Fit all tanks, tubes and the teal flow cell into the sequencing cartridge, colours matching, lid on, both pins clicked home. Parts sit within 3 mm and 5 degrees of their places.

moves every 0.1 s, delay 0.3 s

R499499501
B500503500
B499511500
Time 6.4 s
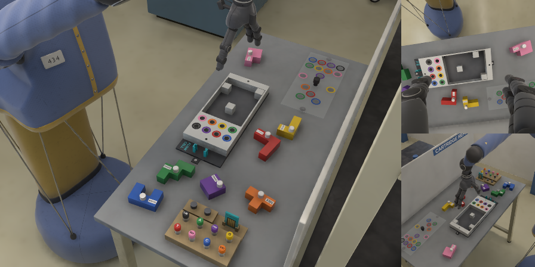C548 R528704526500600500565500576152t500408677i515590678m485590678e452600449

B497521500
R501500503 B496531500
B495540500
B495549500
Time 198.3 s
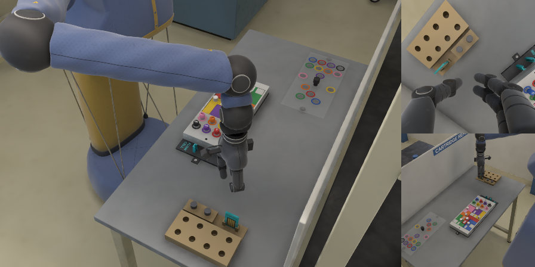C548 R519734417501600503483497599022t500477677i515522678m485522678e413619423

R500505477501524501500
R500508482500520501500
R501510490500512500500
R500510497
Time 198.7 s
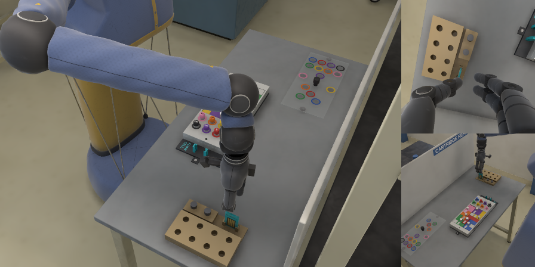C548 R519735402503600506534493594022t500477677i515522678m485522678e414623423

R500506500499501500500
hold
hold
hold
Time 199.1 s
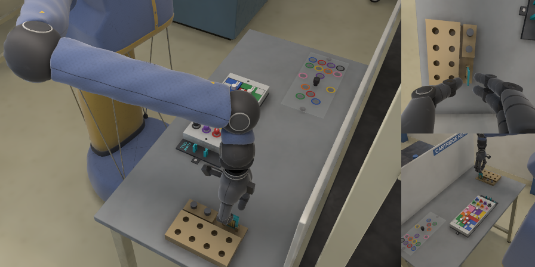C548 R519739398503600506548493588022t500477677i515522678m485522678e415626422

hold
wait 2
R499507503501500499500t500502500m500499500
R499515505t500505498i500497499m500497499
R499517504t500501500i500499500m500499500
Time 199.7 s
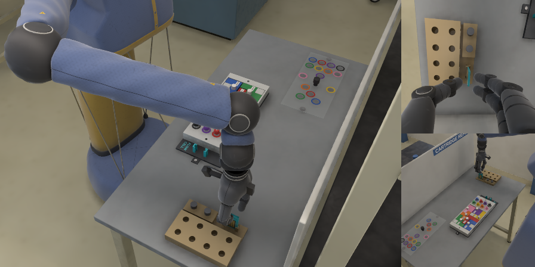C548 R519740398503600506548494588022t500477677i515522678m485522678e415626422

R500512502t500505498i500496499m500496499
R500505502t500500501i500498501m500499501
R500500502t500502500i500499500m500498500
Rt500499501i500500501m500500501
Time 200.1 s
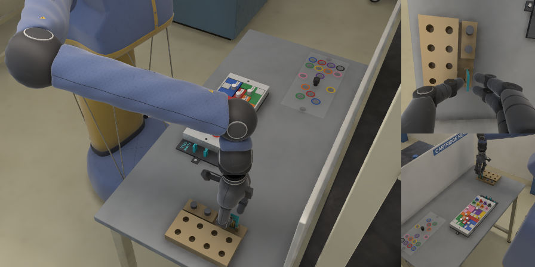C548 R519746399504600507548492588018t500480676i515520677m485520678e414631421

hold
Rt500503500i500497500m500496500
Rt500504500i500495500m500495500
Rt500504500i500495500m500494500
Rt500504500i500495500m500495500
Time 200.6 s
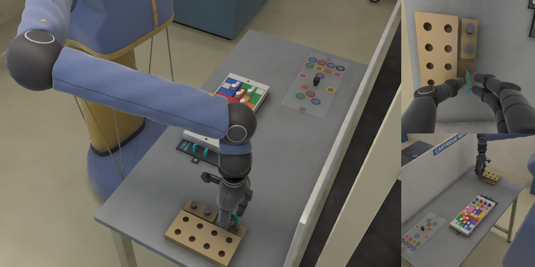C548 R519747399504600507548492588016t500481676i515519678m485519678e414631421

Rt500504500i500495500m500494500
Rt500504500i500495500m500494500
Rt500499500i500495500
Rt500503499i500498499m500497499
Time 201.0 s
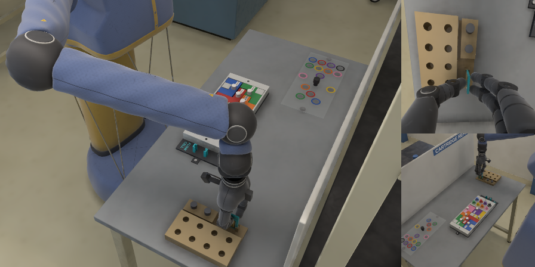C548 R519747399504600507548492588005t500486676i515513678m485512678e414631421

Rt500509496i500495497m500494496
Rt500515494i500492496m500491495
R500497501t500515493i500491496m500490495
R500487502i500490496m500489495
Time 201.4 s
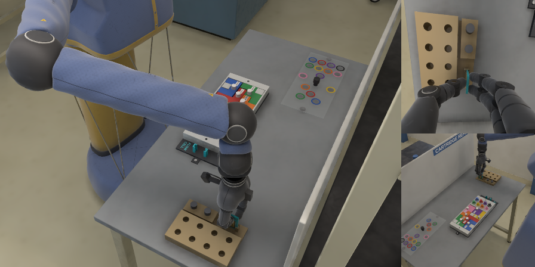C548 R519747399504600507548492588002t500485677i515510679m485510679e414631421

R500476502e500490502
R499470503t500513494e500485503
R498469507
R493475520499500499500
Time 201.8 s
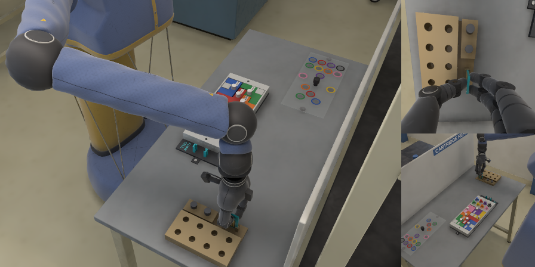C548 R519745399504600507548492588000t500488676i515511678m485510678e414630421

R488481535499500498500
R483488547498500497500
R481492555498500497500e469501497
R480495561499500497500e470501498
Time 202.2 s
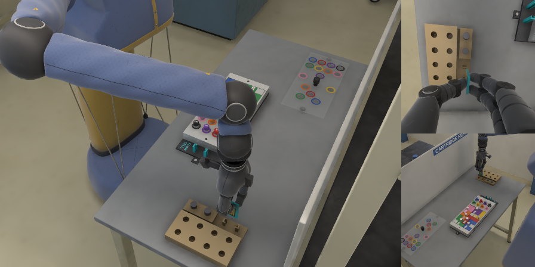C548 R517733404505600505548493588000t500488676i515511678m485510678e406623421

R480498565499500496500e471504498
R479499565499499496500e475503499
R478500563499499496500
R480501560499500497500
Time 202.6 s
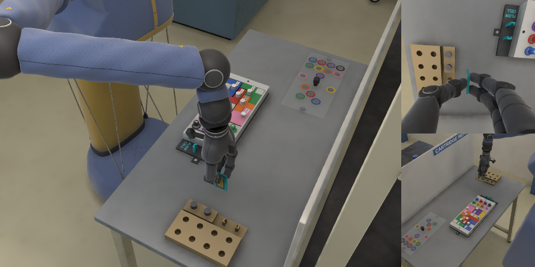C548 R510730424510599502548493588000t500488676i515511678m485510678e396623420

R481504555499500497500
R485507548e495504498
R488509537500500498500e498504499
R493510523
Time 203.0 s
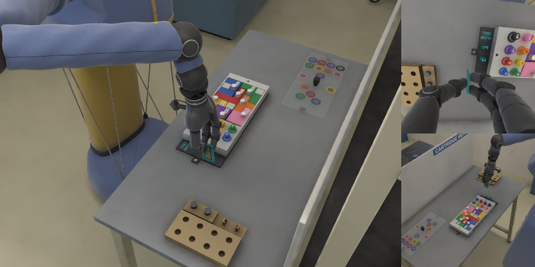C548 R500731453517599498547494588000t500488676i515511678m485510678e387624420

R497511511
R499506504
hold
hold
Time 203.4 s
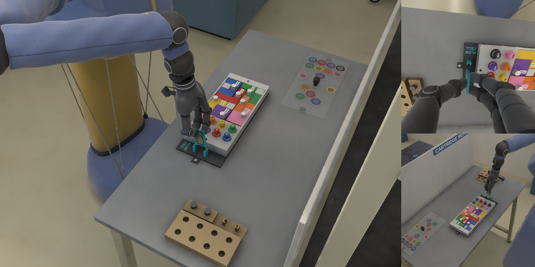C548 R496735466519598497547493588000t500488676i515511678m485510678e388626420

hold
hold
hold
hold
R501502503500499500500
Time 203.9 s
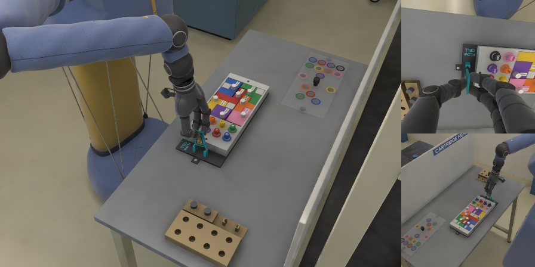C548 R496736467519598498547493588000t500488676i515511678m485510678e388626420

R501506505500498501500
R501507504
R500505502
R498503502
R497500503
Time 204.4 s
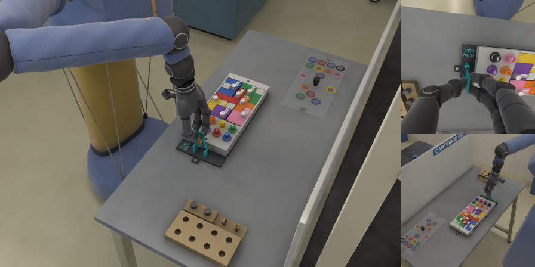C548 R496739468518598499545493589000t500488676i515511678m485510678e390627419

R498499503
hold
hold
hold
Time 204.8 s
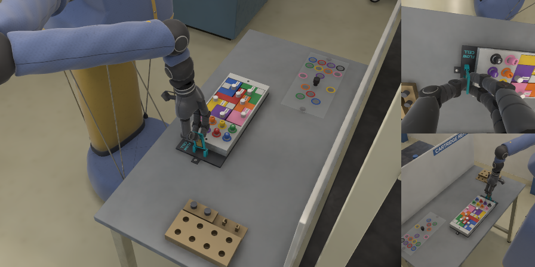C548 R495740468518598498545493589000t500488676i515511678m485510678e389628419

R500500501500500501500
R501501500501500503500
R502501500502500504500
R503501500502500504500
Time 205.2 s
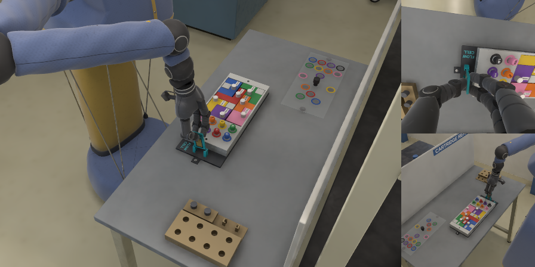C548 R495740468518598499545493589000t500488676i515511678m485510678e390628419

R503502500502500503500
R502502500502500504500
R503502500502500504500
R504503500502500505500
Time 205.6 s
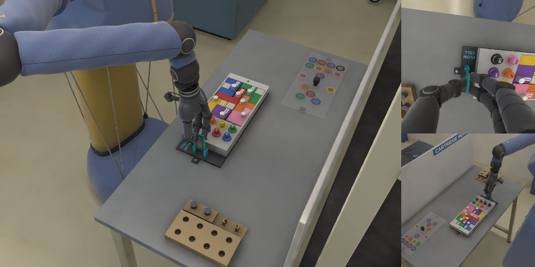C548 R496741467513599502545493589000t500488676i515511678m485510678e393628419

R503504500503500505500e512499501
R503505500502500504500
R502507500501500502500
R500508501
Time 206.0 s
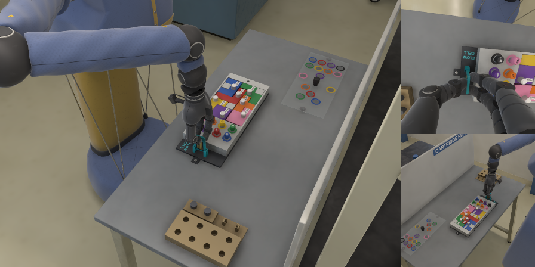C548 R497743467506600505546493589000t500488676i515511678m485510678e398628419

R500505501
hold
hold
Rt500510496i500492497m500492497
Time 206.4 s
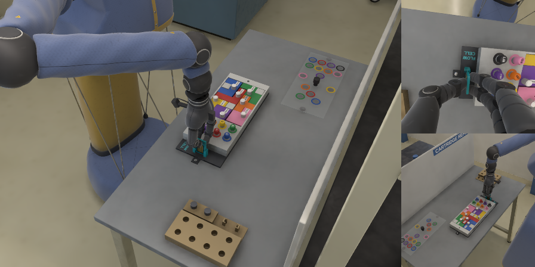C548 R498747466503600507546493588000t500488676i515511678m485510678e401628420

Rt500503499i500497499m500497499
R500499501t500499500i500501500m500501500
Rt500498500i500502500m500502500
Rt500497500i500503500m500503500
Rt500496500i500504500m500504500
Rt500489500i500511500m500512500
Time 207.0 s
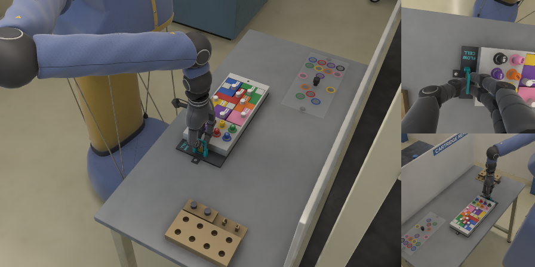C548 R498746466504600506546493588002t500487676i515512678m485511678e401629419

Rt500491500
Rm500508500
hold
hold
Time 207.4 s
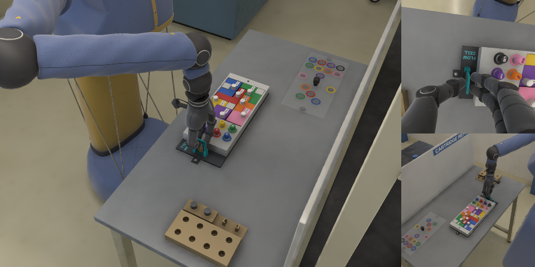C548 R498747466504600506546493588016t500479676i515518678m485518678e401629419

hold
R500498502
hold
R500496501
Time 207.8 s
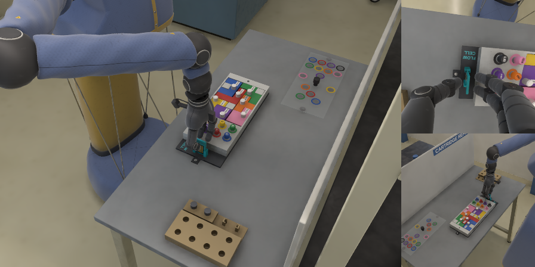C548 R498747466504600506546493588025t500476676i515523678m485523678e401629419

R500487501
R500477502
R505473506
R513475512e513485505
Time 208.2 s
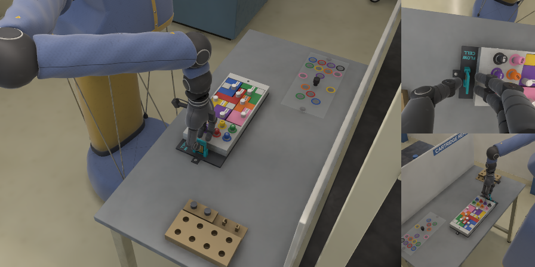C548 R498746466504600507546493588025t500475676i515524678m485523678e401628420

R527480523e531486507
R540486532e548489510
R548493538e558495512
R551496540e562496516
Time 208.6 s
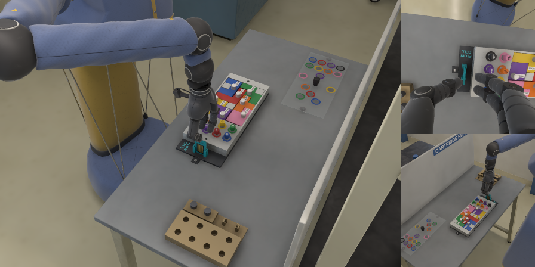C548 R502735470504600506546493588025t500475676i515524678m485523678e407621422

R552498542e561498518
R552498543e560500521
R553499543e560502524
R553499543e559501528
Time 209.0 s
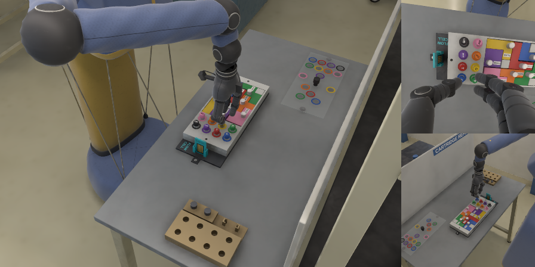C548 R523733486503600506546493588025t500475676i515524678m485523678e434618429

R552499542
R553498542500501499500
R553499543e553505535
R553499543e552504539
